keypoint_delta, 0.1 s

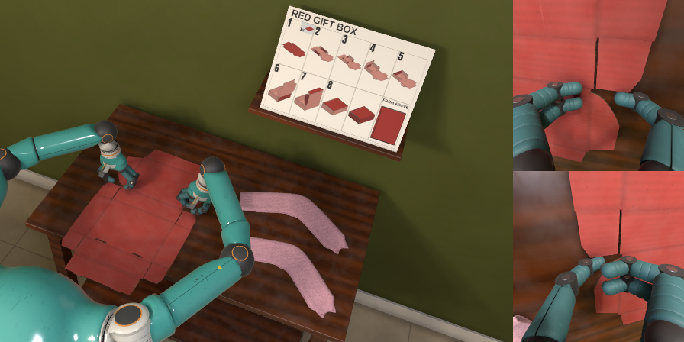R -18 1439 1085, -20 98 7, -92 -21 34, 0, tips 0 1 145, 12 11 108, -12 12 108. L -269 1451 1178, 15 99 -5, -93 16 32, 40, tips 0 29 129, 12 -28 131, -12 -28 131. Base. Camera 1455, 10 74 66, 99 -13 0

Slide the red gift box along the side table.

R499501495499500499499500499t500498501i500501500m500501500 L498501495497501500505499498t500501501i500499500m500499500 B500500500
